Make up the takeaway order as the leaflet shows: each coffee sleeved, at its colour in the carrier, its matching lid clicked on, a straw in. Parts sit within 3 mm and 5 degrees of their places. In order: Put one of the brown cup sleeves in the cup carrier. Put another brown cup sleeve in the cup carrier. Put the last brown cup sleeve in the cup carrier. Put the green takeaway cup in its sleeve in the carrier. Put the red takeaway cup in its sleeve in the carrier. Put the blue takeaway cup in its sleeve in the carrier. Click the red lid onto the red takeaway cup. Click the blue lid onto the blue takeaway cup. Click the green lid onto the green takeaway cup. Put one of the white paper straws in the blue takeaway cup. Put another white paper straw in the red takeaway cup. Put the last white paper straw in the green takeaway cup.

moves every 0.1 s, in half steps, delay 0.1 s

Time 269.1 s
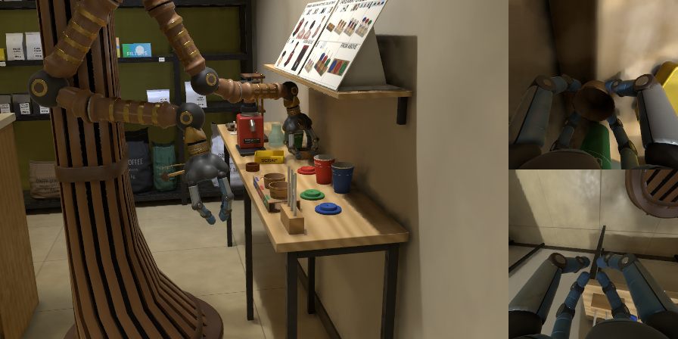C516 R472627583523596485558499581025t500478679i523500679m500523679r477500679e355540611 L555637803524597504444517419066t500543677i543500677m500457677r456499677e453551743

Lt500481492i472500488m500527489r529501488
Lt500482493i475500490m500524491r526501490
L499498498t500484494i477500491m500522492r524501491
Lt500485495i478500492m501521493r522501492
Lt500486495i480500493m501520493r521502492
Lt500486495i481500493m501518493
Lt500487495i482500494m500517494r519501493
L498492497t500488496i484500495m501515495r517501494
L498482494500500497500t500489496m501514495
L500478483504502492500i485500495r516502495
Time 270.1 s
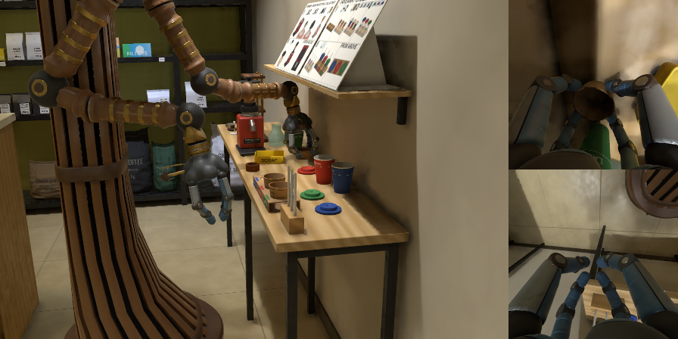C516 R472627583523596485558499581025t500478679i523500679m500523679r477500679e355540611 L555636803524597504444517419067t500544678i543500678m500457677r456500678e452551743

L501480467507504485500m500513496r515502495
L504480446511506478500
L500480427513506474500t500489496i486500495
L494478411515506472500r515502495
L488474403513506476500
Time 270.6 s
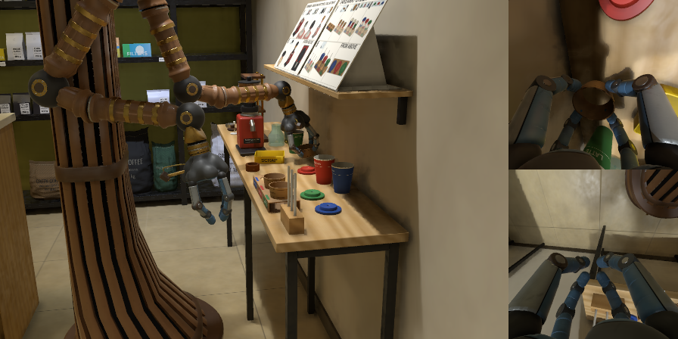C516 R472627583523596485558499581025t500478679i523500679m500523679r477500679e355540611 L556630789540591512445534424067t500544678i544500678m500457678r456500678e436558737

L479474400509506481500
L471476400505504487500
L465476405t500490496m501512496r514502495
L459478407
L456480406497500502500i487501495
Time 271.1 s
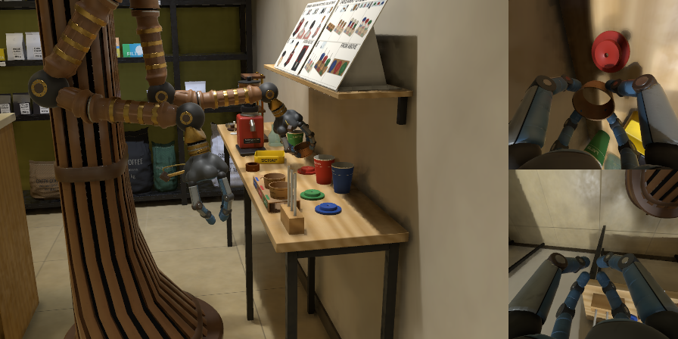C516 R472627583523596485558499581025t500478679i523500679m500523679r477500679e355540611 L549623763551584516447546428067t500544678i544500678m500457678r456500678e412562736

L454482407495500506500t500489496i485501495m501513496r516502495
L451486410494498509500t500488496i484501495m501515495r517502494
L448488409492498510500t500487496i483501495r518502494
L448492409494498512500i483501494
L450494411493496515500
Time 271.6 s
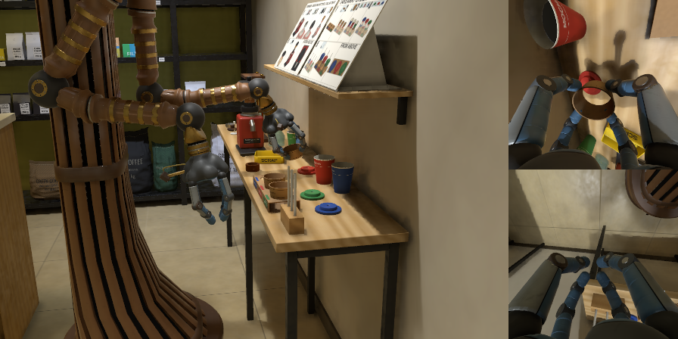C516 R472628583523596485558499581025t500478679i523500679m500523679r477500679e355540611 L536619738546588513446539426067t500544678i544501678m500457677r456500678e401563738

L447498410492496516500t500489496i485500495m500513496r516502495
L447500410492498516500t500490496i486500495m500511496r514503495
L446504413492496516500i488500496m500510497r513503496
L446504413492496516500t500491497r512503496
L451506420492496516500i488501496m501510497
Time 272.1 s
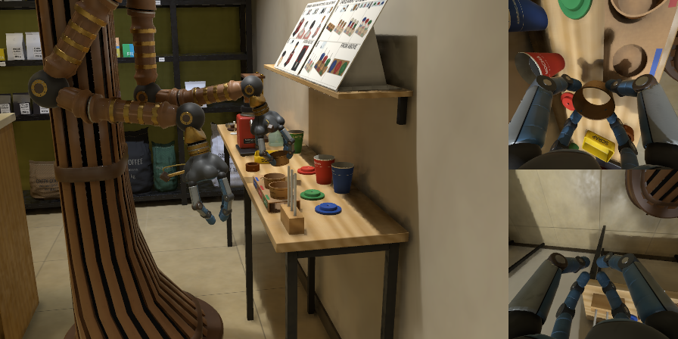C516 R472628583523596485558499581025t500478679i523500679m500523679r477500679e355540611 L522619713534594508444527421068t500544678i544501678m500457678r456501678e399563738

L458510429493498515500t500490496r514502495
L468512447495498511500
L479512466496498508500
L486510480t500489497i487501496m501511497
Lt500488496i485501495m501513496r516502494
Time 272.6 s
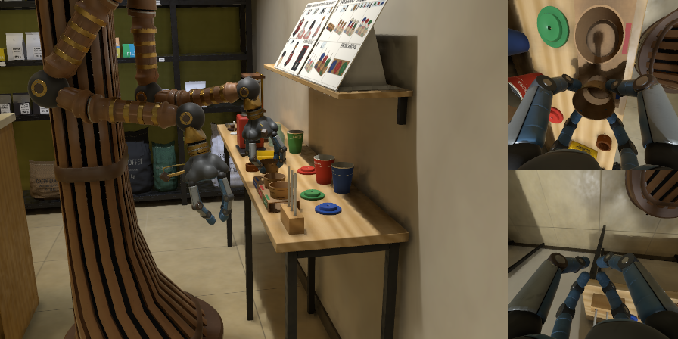C516 R472628583523596485558499581025t500478679i523500679m500523679r477500679e355540611 L513622698525597504444518419068t500545678i544501678m500457678r456501678e400563736

Lt500487496i484501495r517502494
Lt500488496i485501495r516503494
Lt500489496i486501495m501511496r515503494
Lt500490496i487501496m501510497r514503495
Li488501496r513503495
Lm501509497
L498500501t500489496i487500496m501511497r514503495
Lt500488496i485500495m501512496r515503495
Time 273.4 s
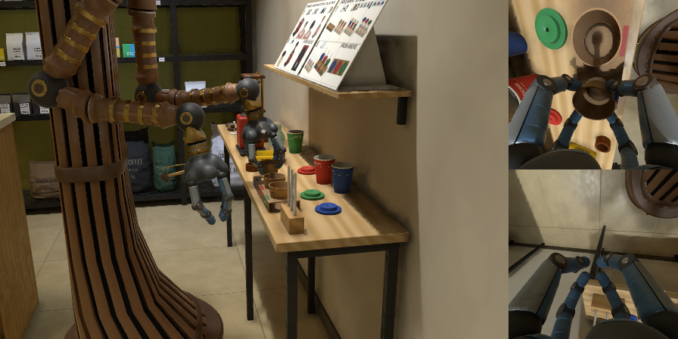C516 R472628583523596485558499581025t500478679i523500679m500523679r477500679e355540611 L512623698524597504444517419068t500545678i544501678m500457678r456501678e400563736

Lt500487496m501513496r516503495
Li485501495
L498500501t500488496m501512496
L500508503t500489496i486501495m501511496r515503494
L501516504t500490496i488501496m501510497r513503495
L500518503t500491497m501509498r512503496
L498516501i489501497
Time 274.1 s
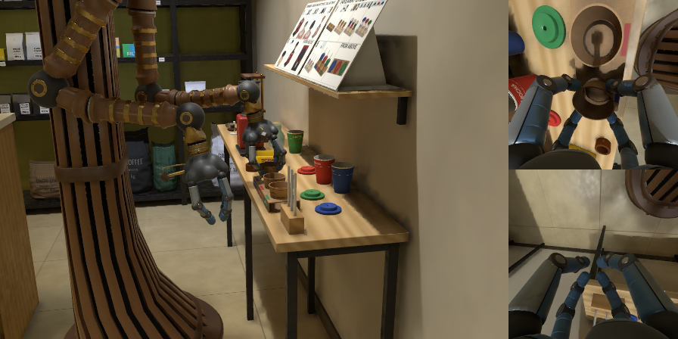C516 R472628583523596485558499581025t500478679i523500679m500523679r477500679e355540611 L513625698524597504444517419068t500545678i544501678m500457678r456501678e400563736

L498514501t500490496i488501496m501509497
L498510501
Lt500490497
hold
Lt500488496i486501495m500512496r515503495
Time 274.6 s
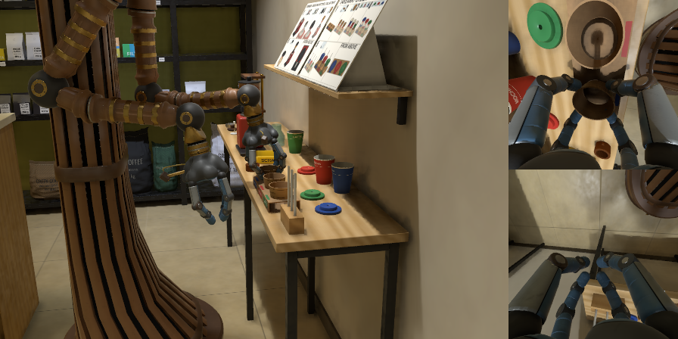C516 R472628583523596485558499581025t500478679i523500679m500523679r477500679e355540611 L513628698524597504444517419068t500544678i544501678m500457678r456501678e400563736

hold
Lt500491497i490501497m500508497r511503496
Lt500497499i497500499m500503499r504501499
Lt500501500i501500500m500499500r499500500
Lt500501500i501500500m500499500r499500500
Lt500502500i502500500m500498500r498500500
Lt500502500i502500500m500498500r498500500
Lt500506500i506500500m500493500r494500500
Lt500507500i507500500m500492500r493500500
Li506499500r494500500
